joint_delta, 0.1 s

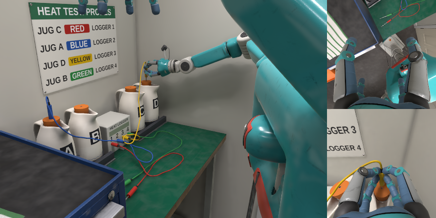R joints 44 101 -70 77 110 15 138, 542 -737 288, 95 -27 -17, -30 -62 -73, 13, tips 0 -11 122, 11 0 121, 0 15 123, -14 0 123. L joints 145 9 -114 23 -23 115 -45, 414 -33 544, 0 -1 -100, 0 -100 1, 126, tips 0 73 123, 73 0 123, 0 -73 123, -73 0 123. Torso joints 414. Base. Camera 230 468 532, 18 -92 -34, -98 -19 0

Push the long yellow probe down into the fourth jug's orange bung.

R483475494481480509517487t500513492i482500489m500479488r521500487 L492481498459497520491500 B500500500
